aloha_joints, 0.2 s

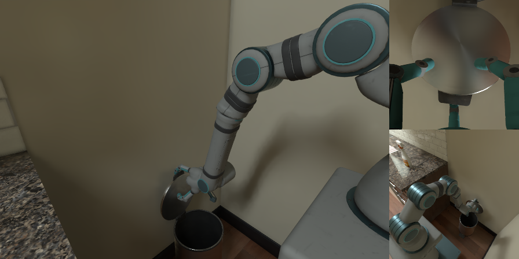R joints 0 53 44 69 0 -38 -68, 706 -63 564, 79 1 -61, 22 93 29, 95, tips 0 -54 179, 48 27 179, -54 31 179. Camera 75 467 1197, 67 -64 -39, -69 -72 -1
[-0.007, 0.917, 0.769, 1.205, -0.005, -0.667, -1.188, 0.52, 0.000, -0.054, 0.179, 0.048, 0.027, 0.179, -0.054, 0.031, 0.179]

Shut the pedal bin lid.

[-0.003, 0.887, 0.825, 1.264, -0.001, -0.772, -1.187, 0.44, 0.000, -0.042, 0.179, 0.037, 0.022, 0.179, -0.054, 0.031, 0.179]
